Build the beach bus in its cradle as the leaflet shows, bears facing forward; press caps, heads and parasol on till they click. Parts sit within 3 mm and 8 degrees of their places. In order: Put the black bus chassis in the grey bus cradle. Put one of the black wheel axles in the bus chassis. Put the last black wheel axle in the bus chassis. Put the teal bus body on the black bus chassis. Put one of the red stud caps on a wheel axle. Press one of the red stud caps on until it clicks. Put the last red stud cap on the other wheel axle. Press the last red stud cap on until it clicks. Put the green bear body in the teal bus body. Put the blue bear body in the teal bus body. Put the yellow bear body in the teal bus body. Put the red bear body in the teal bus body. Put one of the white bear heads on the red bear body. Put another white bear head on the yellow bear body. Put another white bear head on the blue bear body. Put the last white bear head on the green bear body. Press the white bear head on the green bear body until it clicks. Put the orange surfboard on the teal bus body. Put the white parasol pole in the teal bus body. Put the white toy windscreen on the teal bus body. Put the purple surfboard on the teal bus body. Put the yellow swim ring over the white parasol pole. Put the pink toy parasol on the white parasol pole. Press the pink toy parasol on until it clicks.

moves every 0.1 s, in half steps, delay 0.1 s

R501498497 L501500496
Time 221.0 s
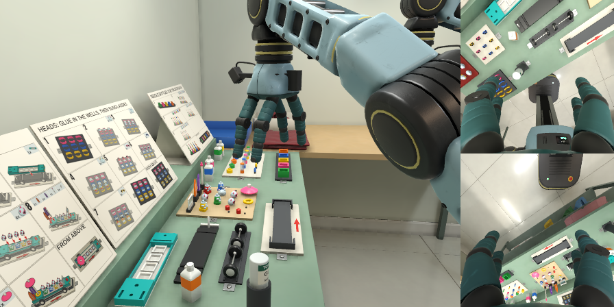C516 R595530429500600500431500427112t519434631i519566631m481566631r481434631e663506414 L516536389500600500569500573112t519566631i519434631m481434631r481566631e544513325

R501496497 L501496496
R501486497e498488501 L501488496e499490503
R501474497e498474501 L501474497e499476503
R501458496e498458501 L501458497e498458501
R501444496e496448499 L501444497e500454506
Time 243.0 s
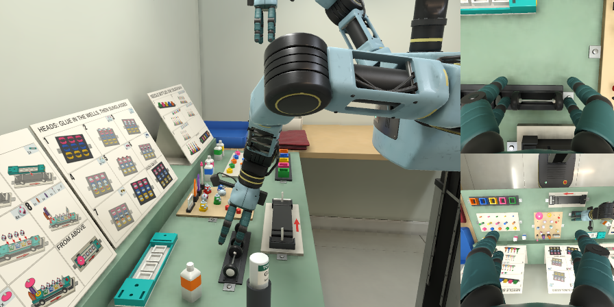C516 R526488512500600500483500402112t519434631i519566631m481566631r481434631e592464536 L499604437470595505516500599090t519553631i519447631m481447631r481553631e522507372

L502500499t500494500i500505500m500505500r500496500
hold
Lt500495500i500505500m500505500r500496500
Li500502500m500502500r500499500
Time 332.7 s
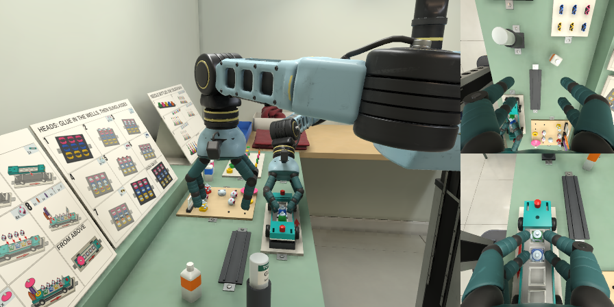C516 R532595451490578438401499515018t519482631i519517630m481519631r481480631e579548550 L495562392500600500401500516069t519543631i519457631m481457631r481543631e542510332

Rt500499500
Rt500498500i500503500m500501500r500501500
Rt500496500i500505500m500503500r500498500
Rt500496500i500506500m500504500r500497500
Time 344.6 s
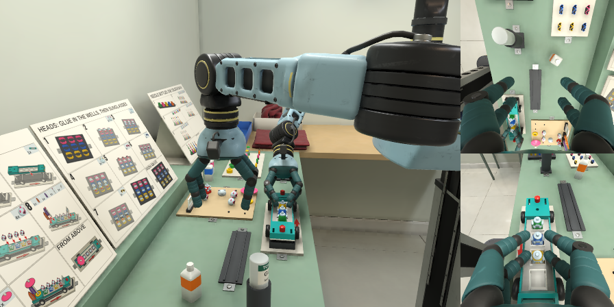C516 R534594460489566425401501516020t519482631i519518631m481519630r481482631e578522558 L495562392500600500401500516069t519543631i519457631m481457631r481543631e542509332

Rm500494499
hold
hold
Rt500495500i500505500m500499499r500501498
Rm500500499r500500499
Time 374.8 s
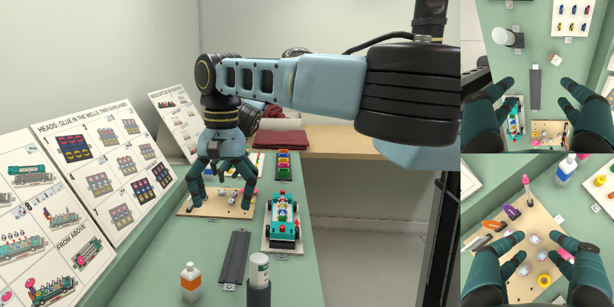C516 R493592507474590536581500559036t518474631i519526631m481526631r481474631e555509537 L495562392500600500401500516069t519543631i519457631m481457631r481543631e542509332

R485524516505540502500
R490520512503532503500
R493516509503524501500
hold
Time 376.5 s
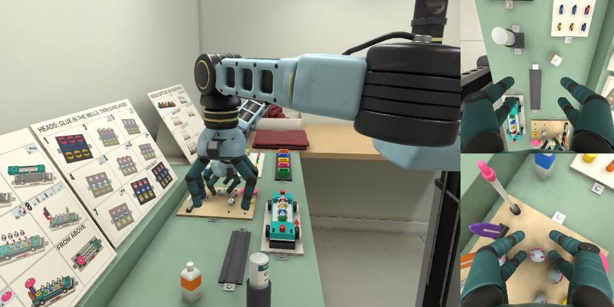C516 R490604509482588544593500538034t518475631i519525631m481525631r481475631e550517530 L495562392500600500401500516069t519543631i519457631m481457631r481543631e542509332

Rt500504500i500495500m500495500r500505500
Rt500504500i500495500m500495500r500505500
Rt501500500i500499500m500499500r500501500
Rt500503499i500495498m500495498r500505498
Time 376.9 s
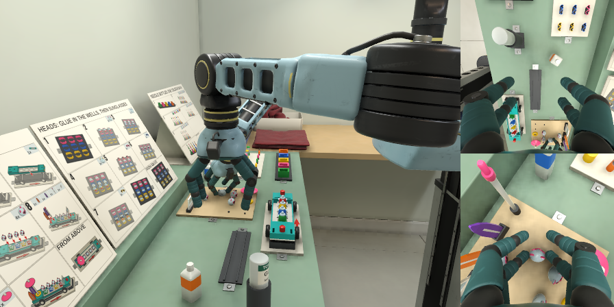C516 R490604509482588544593500538023t519481631i519520631m481521631r481480631e550517530 L495562392500600500401500516069t519543631i519457631m481457631r481543631e542509332

Rt500506498i500491497m500490497r500510497
Rt500507498i500489496m500488496r500512496
Rr500512496
hold
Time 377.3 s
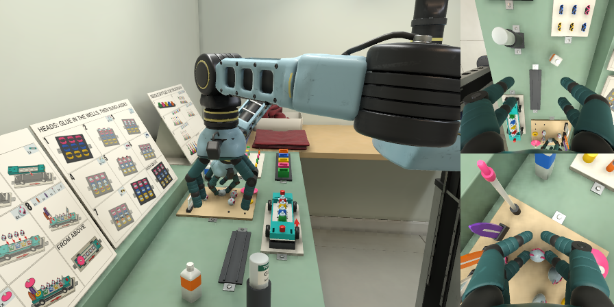C516 R490604509482588544593500538007t519487629i519510628m481519631r481481631e550517530 L495562392500600500401500516069t519543631i519457631m481457631r481543631e542509332

Rm500489496
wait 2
R506484498
R511468494498502501500
R518446485498506501500
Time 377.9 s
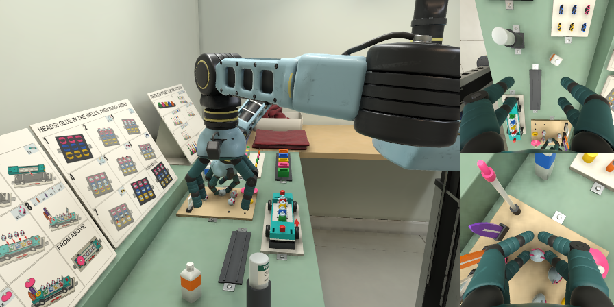C516 R491602509482588544593500538004t519488629i519509627m481519630r481481631e550515530 L494562392500600500401500516069t519543631i519457631m481457631r481543631e542509332

R530432477500510500500
R545420465500512500500
R559418451500516500500
R575432437500518500500
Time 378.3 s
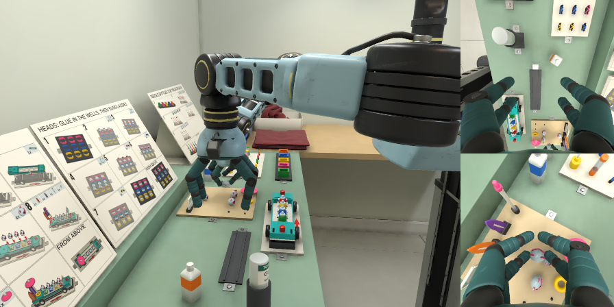C516 R497590504484588544595501532004t519488629i519508627m481519630r481481631e552509532 L495562392500600500401500516069t519543631i519457631m481457631r481543631e542509332

R586452427501518497500e492472477
R595474421501518497500e487480471
R598488418501518497500
R600496417499518498500
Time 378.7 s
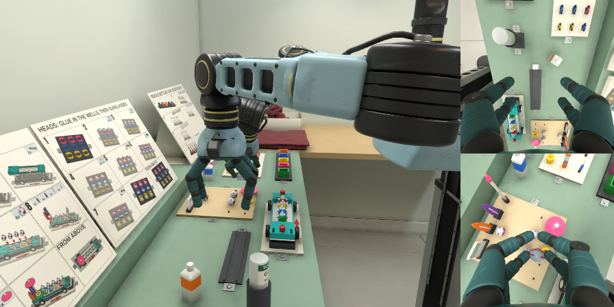C516 R510584493488588546597501523004t519488629i519508627m481519630r481481631e550505528 L495562392500600500401500516069t519543631i519457631m481457631r481543631e542509332

R600500417499518498500
R593504422499516498500
R585508429499516498500
R567514444499514498500
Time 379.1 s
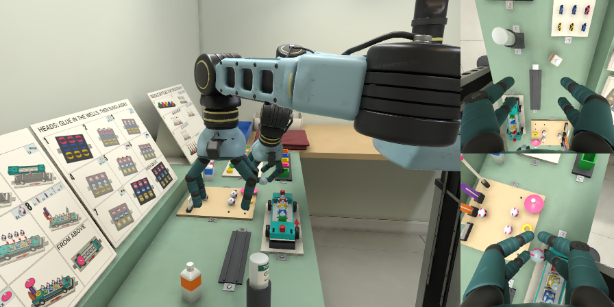C516 R526584479492588546599501514004t519488629i519508627m481519630r481481631e547506521 L495562392500600500401500516069t519543631i519457631m481457631r481543631e542509332

R550518461
R531516478
hold
R506502498
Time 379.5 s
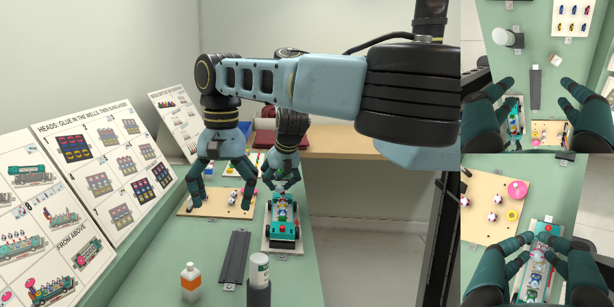C516 R533586472495588547600501509004t519488629i519508627m481519630r481481631e545508517 L495562392500600500401500516069t519543631i519457631m481457631r481543631e542509332

hold
hold
R505500483499502498500
R506500468
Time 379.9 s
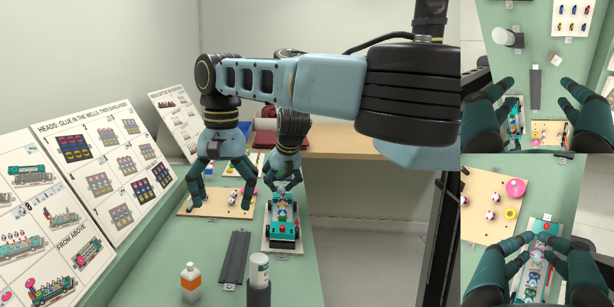C516 R534587472496588547600500509004t519488629i519508627m481519630r481481631e545509516 L495562392500600500401500516069t519543631i519457631m481457631r481543631e542509332

R505502462
R504504471
R505508483498500501500
R502510495
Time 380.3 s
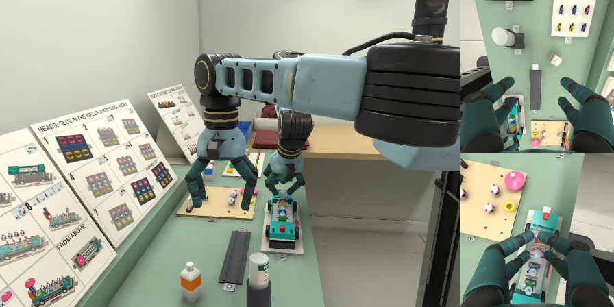C516 R534588466497589546600500508004t519488629i519508627m481519630r481481631e544510511 L495562392500600500401500516069t519543631i519457631m481457631r481543631e542509332

R502510499
R503508501
R503506501
hold
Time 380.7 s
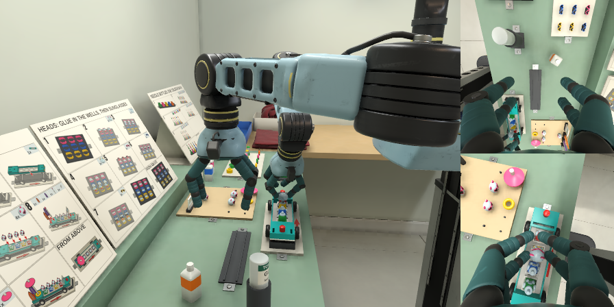C516 R534589466496589546600500508004t519488629i519508627m481519630r481481631e543511511 L495562392500600500401500516069t519543631i519457631m481457631r481543631e542509332

hold
hold
hold
hold
